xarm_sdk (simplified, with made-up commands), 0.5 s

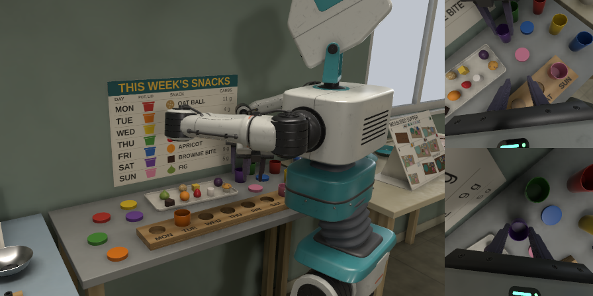R 543 -209 46, 0 0 -100, -86 -50 0, 51. L 380 -74 102, 29 -34 -90, -76 -65 0, 45. Base. Camera -425 1019 633, 63 -72 -30, -75 -66 2
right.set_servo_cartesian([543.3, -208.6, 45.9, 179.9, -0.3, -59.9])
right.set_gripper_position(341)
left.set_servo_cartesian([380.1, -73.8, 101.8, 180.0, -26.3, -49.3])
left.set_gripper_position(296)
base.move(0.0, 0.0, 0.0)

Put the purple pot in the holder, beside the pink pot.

right.set_servo_cartesian([531.5, -201.4, 80.9, 180.0, -0.3, -59.9])
right.set_gripper_position(302)
left.set_servo_cartesian([440.4, 1.3, 95.0, 179.9, -17.5, -29.6])
